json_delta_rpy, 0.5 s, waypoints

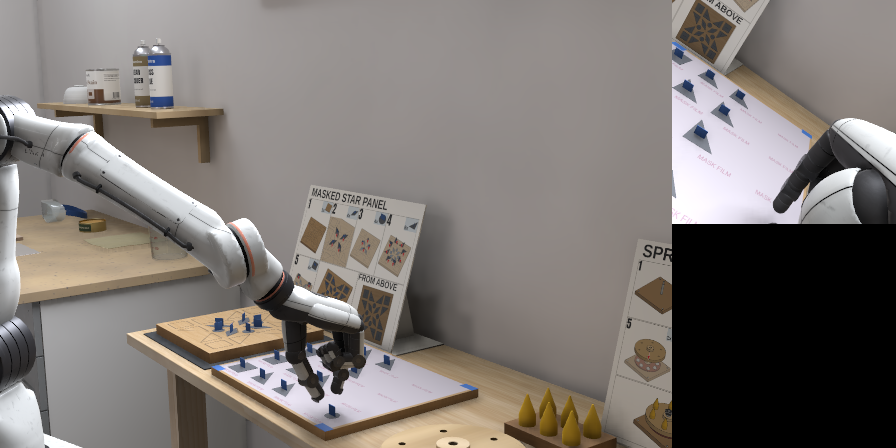R 388 -421 59, 11 -2 -99, 93 -36 11, 3, tips 22 49 176, 23 85 178, 9 62 105, -14 57 94, -30 56 84. Base. Camera -714 -1311 563, 78 61 -17, 61 -79 -3

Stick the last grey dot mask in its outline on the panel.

{"arm": {"position": {"x": -5.6, "y": -12.1, "z": -4.4}, "rotation": {"roll": -0.7, "pitch": 0.4, "yaw": -2.0}, "thumb": {"thumb_x": 0.0, "thumb_y": 0.5, "thumb_z": 0.1}, "index": {"index_x": 0.0, "index_y": -0.1, "index_z": 0.0}, "middle": {"middle_x": -0.3, "middle_y": 0.2, "middle_z": -0.2}, "ring": {"ring_x": -0.1, "ring_y": 0.1, "ring_z": -0.3}, "little": {"little_x": 0.3, "little_y": 0.2, "little_z": -0.4}}}
